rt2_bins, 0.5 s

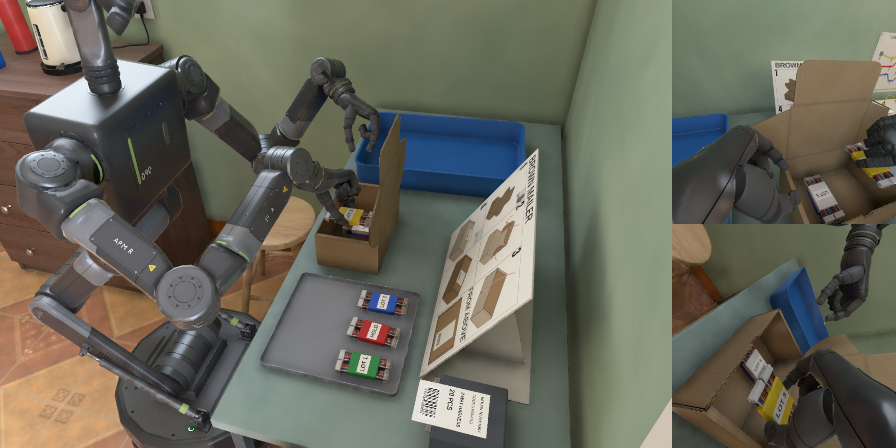R 493 75 907, 48 -1 -88, 1 100 -1, 27, tips 16 18 124, 14 75 125, 6 45 63, -10 43 56, -22 42 51. L 471 273 958, 10 -67 -74, -99 0 -14, 15, tips 15 -26 125, 15 -68 125, 6 -44 74, -10 -40 66, -21 -39 60. Base. Camera 770 -780 1617, -26 73 -63, 95 30 -5

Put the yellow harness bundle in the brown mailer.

0 133 192 126 128 128 128 224 128 128 128 128 127 128 128 128 128 128 128 128 128 128 128 128 128 128 128 128 128 215 128 128 128 128 128 128 128 128 128 128 128 128 128 128 128 128 128 128
